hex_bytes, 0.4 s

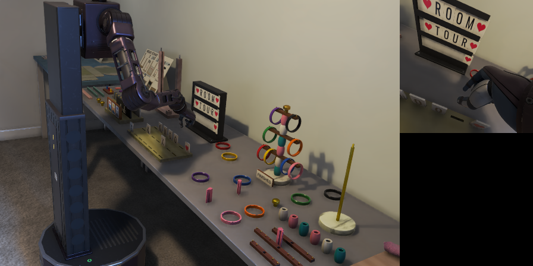R -29 636 1804, -15 94 31, 91 1 41, 7, tips 13 25 105, 13 54 106, 5 36 62, -8 33 55, -18 33 50. Base. Camera 738, 2 35 94, 100 -6 0

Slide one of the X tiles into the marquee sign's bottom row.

8444368C87E67F37A9E92800800800800800800800800800800800800800800800800800800
